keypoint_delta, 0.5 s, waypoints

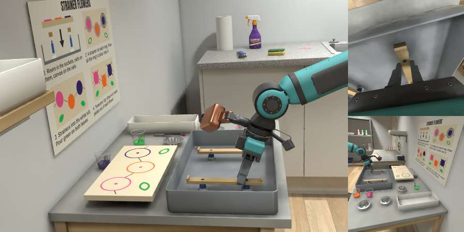R 142 503 1048, -36 93 1, -18 -6 -98, 23. Camera 550, -2 29 96, 100 8 0

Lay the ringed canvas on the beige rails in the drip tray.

R499500500504502517498501484
